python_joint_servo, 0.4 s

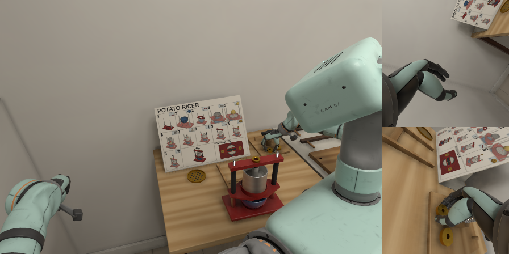R joints 39 63 -33 65 -101 61 121, 559 -435 25, 0 -1 -100, 82 57 -1, 23, tips 13 21 104, 18 56 106, 3 56 105. L joints 14 93 1 106 94 -47 5, 521 441 271, 40 17 -90, -84 47 -28, 34, tips 12 -16 104, 18 -63 105, 4 -63 105. Torso joints 258. Base. Camera -83 376 745, 75 -44 -50, -54 -84 -7
right.servo_j([0.683, 1.107, -0.581, 1.141, -1.762, 1.063, 2.116])
right.gripper.move(0.023)
right.move_thumb(0.013, 0.021, 0.104)
right.move_index(0.018, 0.056, 0.106)
right.move_middle(0.003, 0.056, 0.105)
left.servo_j([0.239, 1.625, 0.012, 1.852, 1.641, -0.826, 0.082])
left.gripper.move(0.034)
left.move_thumb(0.012, -0.016, 0.104)
left.move_index(0.018, -0.063, 0.105)
left.move_middle(0.004, -0.063, 0.105)
torso.move(0.258)
base.move(0.000, 0.000, 0.000)

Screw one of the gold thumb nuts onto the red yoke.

right.servo_j([0.684, 1.108, -0.581, 1.142, -1.763, 1.063, 2.118])
right.gripper.move(0.008)
right.move_thumb(0.013, 0.030, 0.102)
right.move_index(0.017, 0.050, 0.104)
right.move_middle(0.004, 0.053, 0.104)
left.move_middle(0.004, -0.062, 0.105)
